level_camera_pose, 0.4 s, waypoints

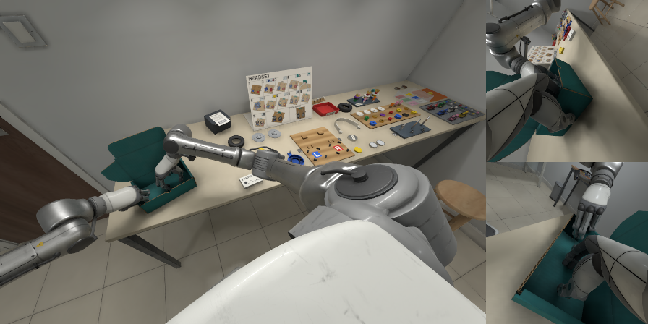R -303 608 397, 4 100 3, -79 5 -61, 41, tips 14 22 134, 25 79 136, 7 80 135, -11 44 72. L -408 598 307, -12 89 44, -83 15 -53, 5, tips 17 -39 133, 25 -60 135, 7 -60 133, -11 -47 60. Base. Camera 628, 0 76 65, 100 0 0
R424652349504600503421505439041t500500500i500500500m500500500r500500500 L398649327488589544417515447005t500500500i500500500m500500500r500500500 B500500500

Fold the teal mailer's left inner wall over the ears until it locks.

R425654349506600505420508440043i501504500 L398653327488589544417515446000t501490498i499503499m499503499
